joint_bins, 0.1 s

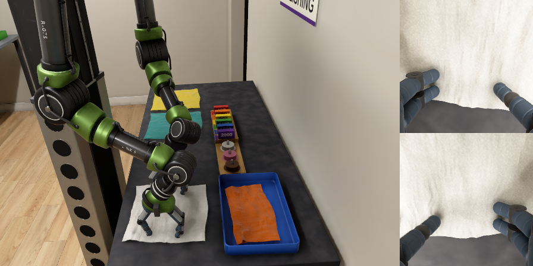R joints 3 -17 84 -9 -105 -14, 236 -246 17, 1 0 -100, 98 20 1, 66, tips 0 -42 145, 12 42 147, -12 41 146. L joints -55 -2 70 35 -87 58, 202 -63 16, 2 0 -100, -98 -19 -2, 68, tips 0 43 145, 12 -42 147, -12 -42 146. Torso joints 837. Base. Camera 511 -878 737, -20 84 -50, 98 21 -5

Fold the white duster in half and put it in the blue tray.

128 128 128 128 128 128 79 128 131 128 128 126 128 128 125 128 128 128 128 128 128 128 76 128 125 128 128 130 128 128 131 128 128 128 128 128
